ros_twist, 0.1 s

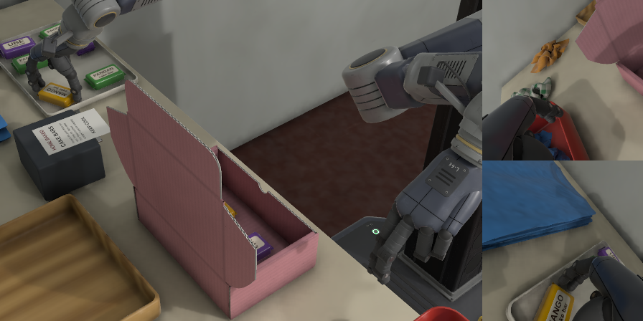R 580 -492 27, 0 0 -100, 43 -90 0, 76, tips 15 1 124, 24 91 125, 7 91 125, -10 40 66, -21 40 59. L 459 280 183, 0 0 -100, -100 0 0, 96, tips 15 12 123, 23 -106 124, 6 -106 125, -10 -40 66, -22 -39 60. Base. Camera 979 613 846, -45 -59 -67, -79 61 0

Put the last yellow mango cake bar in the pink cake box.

right_twist: {linear: {x: 0.000, y: 0.000, z: 0.000}, angular: {x: 0.00, y: 0.00, z: 0.00}}
right_gripper: {position: 0.065}
right_thumb: {thumb_x: -0.003, thumb_y: 0.081, thumb_z: -0.002}
right_index: {index_x: 0.000, index_y: -0.077, index_z: 0.000}
right_middle: {middle_x: 0.000, middle_y: -0.075, middle_z: 0.000}
right_ring: {ring_x: 0.000, ring_y: 0.000, ring_z: 0.000}
right_little: {little_x: 0.000, little_y: 0.000, little_z: 0.000}
left_twist: {linear: {x: 0.000, y: 0.000, z: 0.000}, angular: {x: 0.00, y: 0.00, z: 0.00}}
left_gripper: {position: 0.096}
left_thumb: {thumb_x: 0.000, thumb_y: 0.000, thumb_z: 0.000}
left_index: {index_x: 0.000, index_y: 0.000, index_z: 0.000}
left_middle: {middle_x: 0.000, middle_y: 0.000, middle_z: 0.000}
left_ring: {ring_x: 0.000, ring_y: 0.000, ring_z: 0.000}
left_little: {little_x: 0.000, little_y: 0.000, little_z: 0.000}
cmd_vel: {linear: {x: 0.000, y: 0.000}, angular: {z: 0.00}}
